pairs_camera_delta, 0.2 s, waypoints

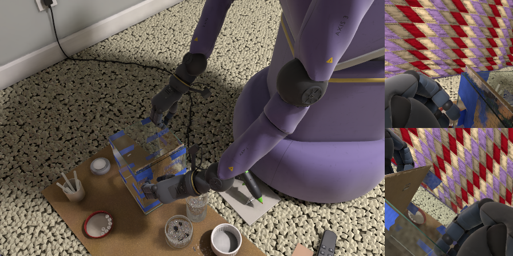R -88 -14 930, -16 72 67, -78 32 -53, 0, tips 16 32 104, 26 44 105, 7 44 105. L -101 150 847, -47 3 88, 78 -45 43, 16, tips 17 -24 105, 26 -56 106, 7 -56 106. Camera 942, 0 -65 -76

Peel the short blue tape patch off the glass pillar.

R: position x=+4 y=+0 z=+9 rotation rx=+0.4 ry=+0.2 rz=-0.2 thumb thumb_x=+4 thumb_y=+25 thumb_z=-12 index index_x=+0 index_y=-17 index_z=-10 middle middle_x=+0 middle_y=-8 middle_z=-4 | L: position x=-2 y=-1 z=+1 rotation rx=+0.1 ry=+0.0 rz=+0.1 grip=+3 thumb thumb_x=+0 thumb_y=+0 thumb_z=-1 index index_x=+0 index_y=-6 index_z=+2 middle middle_x=+0 middle_y=+0 middle_z=+0
